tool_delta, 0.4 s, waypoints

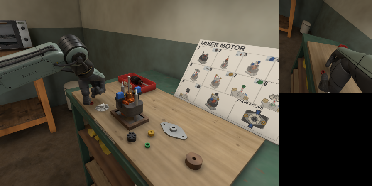R -195 316 576, 0 100 0, 12 0 99, 14, tips 22 32 128, 23 78 130, 8 52 90, -13 48 80. Camera 350, 1 43 90, 100 -2 0

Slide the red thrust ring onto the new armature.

R500500506500500500499t500501500i500501500m500500499r500501500
